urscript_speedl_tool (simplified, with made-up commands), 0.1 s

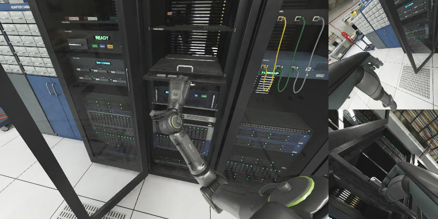R 76 283 693, 30 17 94, 0 -98 18, 0, tips 17 50 147, 20 64 149, 5 63 149, -15 67 146, -33 61 130. L -551 148 23, 0 100 0, 53 0 -85, 114, tips 18 13 147, 25 -124 148, 5 -124 149, -15 -125 145, -33 -123 122. Camera 1331, 0 53 85, 100 0 0

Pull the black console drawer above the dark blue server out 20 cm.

right: speedl(in_tool([-0.001, 0.000, 0.000, 0.00, 0.00, 0.00]), a=5)
right: rq_move(255)
right: set_thumb([-0.010, -0.112, 0.041])
right: set_index([-0.029, 0.062, 0.021])
right: set_middle([0.008, 0.031, 0.021])
right: set_ring([0.000, 0.031, 0.010])
right: set_little([0.000, 0.000, 0.000])
left: speedl(in_tool([0.000, 0.000, 0.000, 0.00, 0.00, 0.00]), a=5)
left: rq_move(0)
left: set_thumb([0.000, 0.000, 0.000])
left: set_index([0.000, 0.000, 0.000])
left: set_middle([0.000, 0.000, 0.000])
left: set_ring([0.000, 0.000, 0.000])
left: set_little([0.000, 0.000, 0.000])
